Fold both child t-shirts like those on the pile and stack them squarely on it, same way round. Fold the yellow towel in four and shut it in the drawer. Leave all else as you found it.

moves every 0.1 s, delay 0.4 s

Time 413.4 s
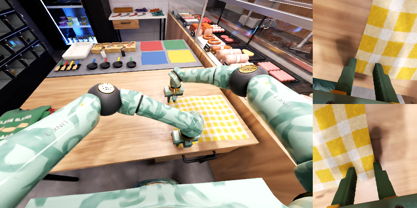C552 R525638365499600506401500487028e567551312 L531637295500600500599500513028e464556299 E496552

R500503500500500500494 L500502500500500500494
hold
R500502499500500500495 L500502500499500500496
hold
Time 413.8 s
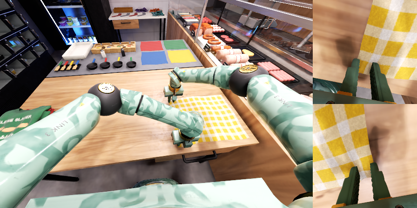C552 R524638365499600506401500487019e567551312 L531637295500600500599500513019e464556299 E496552

R501503500500500500497 L500502500500500500496
hold
R501503500500500500495 L500502500500500500495
hold
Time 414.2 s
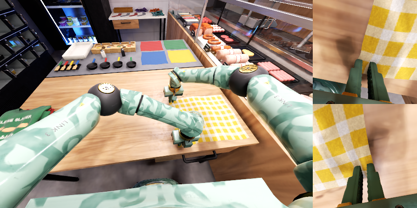C552 R524638364499600506401500487009e567551312 L531637295500600500599500513011e464556299 E496552

hold
L500503500
hold
hold
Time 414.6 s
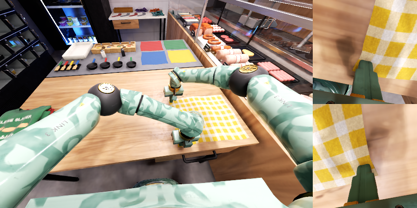C552 R524638365499600506401500487000e567551312 L531637295500600500599500513000e464556299 E496552

R498503499 L498502499
R495502499 L494502499
R490502498501500501500 L489502499
R484502498502500503500 L484502498
R481501497 L481502497
R481501497501500503500 L481501498
R481501497502500503500 L481502498
R481501497502500503500 L481502497
